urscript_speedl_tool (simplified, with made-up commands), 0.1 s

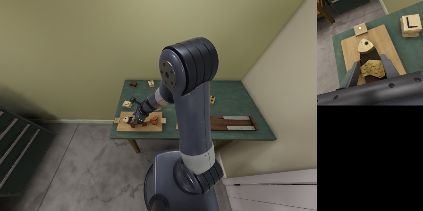R -157 620 350, -60 80 4, 7 0 100, 50. Base. Camera 673, 0 81 58, 100 0 0

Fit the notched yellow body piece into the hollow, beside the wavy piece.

speedl(in_tool([-0.016, -0.003, 0.021, 0.00, 0.00, 0.00]), a=5)
rq_move(170)
set_base([0.000, 0.000, 0.00])
